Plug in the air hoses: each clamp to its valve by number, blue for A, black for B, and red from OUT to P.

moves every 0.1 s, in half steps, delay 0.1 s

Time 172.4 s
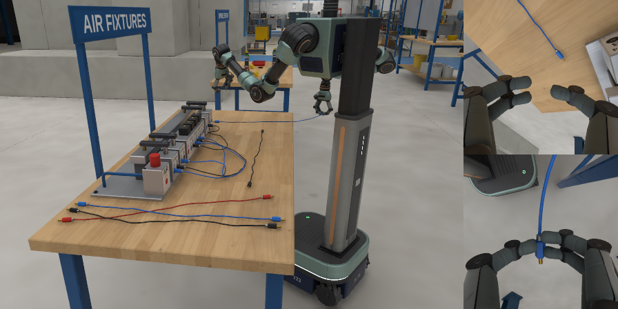C522 R636646766500600500438500579005t500487630i512508631m488510631e713569754 L489604749499592539429527435023t500521630i512481630m488481631e539592680

R500498498
hold
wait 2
L498506498496494498500
L496518502492488494500
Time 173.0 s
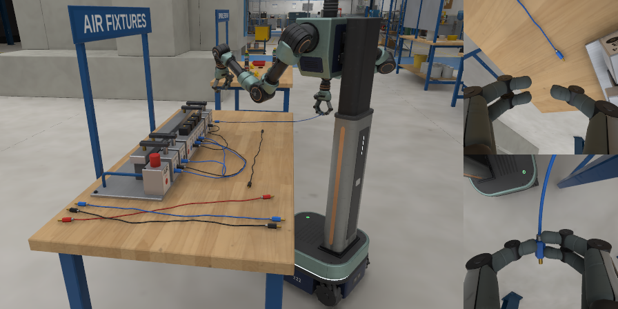C522 R636646766500600500438500579005t500487630i512508631m488510631e713569754 L489604749499592539429527435023t500521630i512481630m488481631e539592680

L494534506488478490500
L490548508482470489500
L488556510478464489500
L488560510476462491500
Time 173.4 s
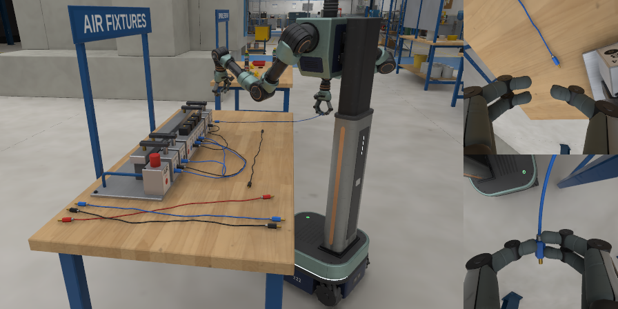C522 R636646766500600500438500579005t500487630i512508631m488510631e713569754 L487611750500595530441525423023t500521630i512481630m488481631e538591683

L488562510476458493500
L488562510476458493500
L490558510478458495500
L490552510480460497500
